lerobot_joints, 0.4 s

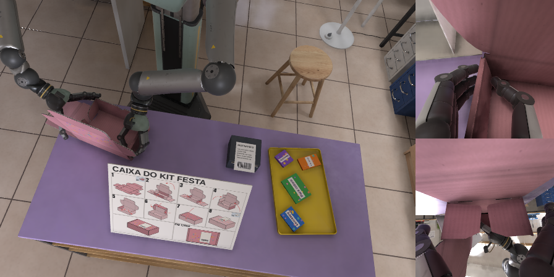R joints 61 46 -91 85 -32 29 -52, 530 -71 866, -1 84 -54, -100 -2 -1, 126, tips 0 -102 125, 23 101 129, 0 103 128, -23 101 130. L joints 78 29 -117 109 -58 -70 -100, 571 156 866, 75 14 -65, 13 -99 -6, 21, tips 0 20 145, 23 -18 146, 0 -18 146, -23 -19 147. Torso joints 787. Base. Camera 906 506 1899, -44 -10 -89, -41 91 10
{"right_j1.pos": 61.3, "right_j2.pos": 45.7, "right_j3.pos": -91.2, "right_j4.pos": 85.3, "right_j5.pos": -32.2, "right_j6.pos": 29.3, "right_j7.pos": -51.6, "right_grip.pos": 100, "right_thumb_x.pos": 0.0, "right_thumb_y.pos": -102.3, "right_thumb_z.pos": 124.8, "right_index_x.pos": 23.0, "right_index_y.pos": 101.0, "right_index_z.pos": 129.4, "right_middle_x.pos": 0.0, "right_middle_y.pos": 102.5, "right_middle_z.pos": 128.5, "right_ring_x.pos": -23.0, "right_ring_y.pos": 100.5, "right_ring_z.pos": 129.8, "left_j1.pos": 78.5, "left_j2.pos": 29.2, "left_j3.pos": -116.6, "left_j4.pos": 109.2, "left_j5.pos": -57.7, "left_j6.pos": -69.7, "left_j7.pos": -100.2, "left_grip.pos": 16, "left_thumb_x.pos": 0.0, "left_thumb_y.pos": 20.2, "left_thumb_z.pos": 144.5, "left_index_x.pos": 23.0, "left_index_y.pos": -18.5, "left_index_z.pos": 146.2, "left_middle_x.pos": 0.0, "left_middle_y.pos": -18.2, "left_middle_z.pos": 146.1, "left_ring_x.pos": -23.0, "left_ring_y.pos": -18.5, "left_ring_z.pos": 147.2, "t1.pos": 786.9, "forward.pos": 0.0, "left.pos": 0.0, "turn_left.pos": 0.0}

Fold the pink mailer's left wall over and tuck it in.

{"right_j1.pos": 60.7, "right_j2.pos": 43.5, "right_j3.pos": -90.6, "right_j4.pos": 85.1, "right_j5.pos": -31.6, "right_j6.pos": 27.1, "right_j7.pos": -50.4, "right_grip.pos": 100, "right_thumb_x.pos": 0.0, "right_thumb_y.pos": -98.6, "right_thumb_z.pos": 128.0, "right_index_x.pos": 23.0, "right_index_y.pos": 99.0, "right_index_z.pos": 131.4, "right_middle_x.pos": 0.0, "right_middle_y.pos": 100.4, "right_middle_z.pos": 130.6, "right_ring_x.pos": -23.0, "right_ring_y.pos": 98.1, "right_ring_z.pos": 131.8, "left_j1.pos": 78.6, "left_j2.pos": 29.1, "left_j3.pos": -117.2, "left_j4.pos": 109.0, "left_j5.pos": -56.8, "left_j6.pos": -69.7, "left_j7.pos": -100.5, "left_grip.pos": 15, "left_thumb_x.pos": 0.0, "left_thumb_y.pos": 19.3, "left_thumb_z.pos": 144.2, "left_index_x.pos": 23.0, "left_index_y.pos": -18.0, "left_index_z.pos": 146.4, "left_middle_x.pos": 0.0, "left_middle_y.pos": -16.9, "left_middle_z.pos": 146.2, "left_ring_x.pos": -23.0, "left_ring_y.pos": -17.0, "left_ring_z.pos": 146.9, "t1.pos": 786.9, "forward.pos": 0.0, "left.pos": 0.0, "turn_left.pos": 0.0}
